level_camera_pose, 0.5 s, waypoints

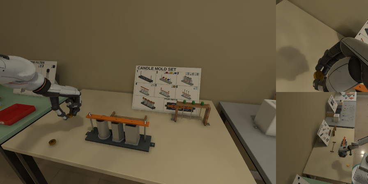R -349 371 521, 0 100 1, 43 -1 90, 20, tips 22 42 177, 33 85 178, 8 83 179, -14 57 85, -30 58 77. Base. Camera 495, -1 44 90, 100 2 0
R413593380500600501543499590020t500500500i500500500m500500500r500500500l500500500 B500500500

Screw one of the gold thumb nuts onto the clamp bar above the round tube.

R435579377500600500564500577006t501513497i499493498m500492496r499503495l499501495
